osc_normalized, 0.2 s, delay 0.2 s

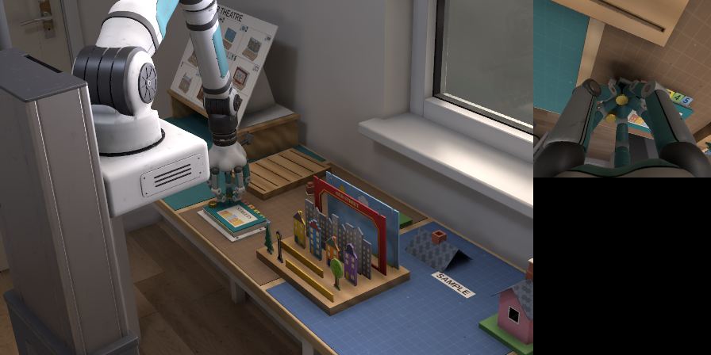R 466 280 35, 0 0 -100, -60 -80 0, 16, tips 0 -17 145, 16 -6 145, 10 12 145, -9 13 145, -16 -5 145. Base. Camera -497 -1113 929, 55 71 -45, 77 -63 -5

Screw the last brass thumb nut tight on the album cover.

[0.000, 0.000, 0.000, 0.000, 0.000, 0.000, 0.74, 0.000, -0.014, -0.002, 0.010, -0.007, -0.002, 0.009, 0.014, -0.002, -0.009, 0.010, -0.002, -0.016, -0.005, -0.002, 0.000, 0.000, 0.000]
